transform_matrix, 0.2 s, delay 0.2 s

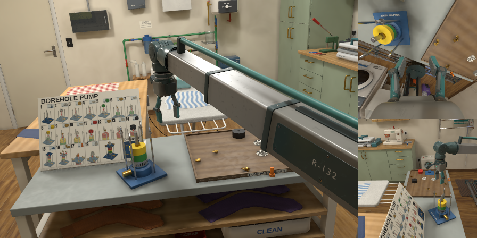R 819 334 217, 0 0 -100, 45 -89 0, 57. Camera -205 356 581, 94 -5 -35, -9 -99 -8
matrix: 0.892 0.451 -0.002 0.819 0.451 -0.892 0.002 0.334 -0.001 -0.002 -1.000 0.217; gripper: 0.057

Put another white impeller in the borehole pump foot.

matrix: 0.892 0.452 -0.003 0.829 0.452 -0.892 -0.002 0.225 -0.003 0.001 -1.000 0.174
